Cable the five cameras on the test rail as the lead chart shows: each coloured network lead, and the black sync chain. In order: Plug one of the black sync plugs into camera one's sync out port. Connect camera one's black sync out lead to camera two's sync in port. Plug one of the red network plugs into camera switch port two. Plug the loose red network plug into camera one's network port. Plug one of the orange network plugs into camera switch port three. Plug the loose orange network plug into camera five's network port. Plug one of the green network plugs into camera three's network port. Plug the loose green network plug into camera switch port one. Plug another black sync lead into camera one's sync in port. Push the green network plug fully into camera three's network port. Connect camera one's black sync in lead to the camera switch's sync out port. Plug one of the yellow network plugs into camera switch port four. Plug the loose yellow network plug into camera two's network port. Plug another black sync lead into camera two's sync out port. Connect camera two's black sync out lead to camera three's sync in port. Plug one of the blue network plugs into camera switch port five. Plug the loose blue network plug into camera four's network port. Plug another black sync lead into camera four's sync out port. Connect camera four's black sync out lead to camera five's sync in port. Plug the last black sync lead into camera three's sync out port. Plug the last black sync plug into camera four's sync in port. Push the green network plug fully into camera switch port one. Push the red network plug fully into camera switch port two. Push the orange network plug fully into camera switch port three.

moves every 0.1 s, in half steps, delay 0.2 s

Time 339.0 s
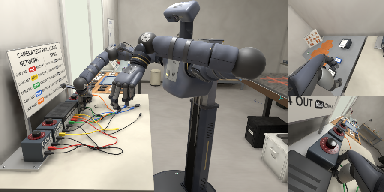C519 R406622564493600505501495600006t514536623i523556624m510557624r490543556l478542551e449540594 L483560413494600504557501582034t515478624i523429625m506429625r490460566l478461559e574523401

R491498496
R491498500
R490500503
hold
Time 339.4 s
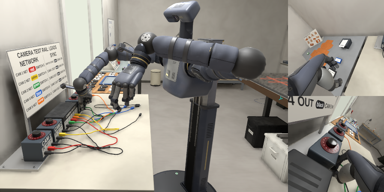C519 R406622563493600505502495600006t515536623i523557625m510557624r490543556l478542551e449540593 L483560413494600504557501582034t515478624i523429625m506429625r490460566l478461559e574523401

hold
hold
R487500500
R484502500
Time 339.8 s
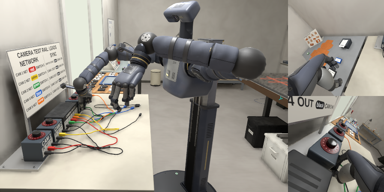C519 R406622563493600505501495600006t515536623i523557625m509557624r490543556l478542551e449540593 L483560413494600504557501582034t515478624i523429625m506429625r490460566l478461559e574523401

R483502498
R480502497
R478502496t509535481m496482490
R482502496
